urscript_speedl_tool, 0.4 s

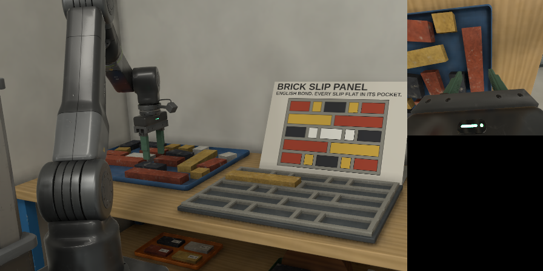R -175 350 1383, 0 100 0, -51 0 -86, 62. Base. Camera 440, -1 22 98, 100 6 0

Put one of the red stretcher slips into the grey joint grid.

speedl(in_tool([-0.001, -0.001, 0.105, 0.00, 0.00, 0.00]), a=5)
rq_move(112)
set_base([0.000, 0.000, 0.000])
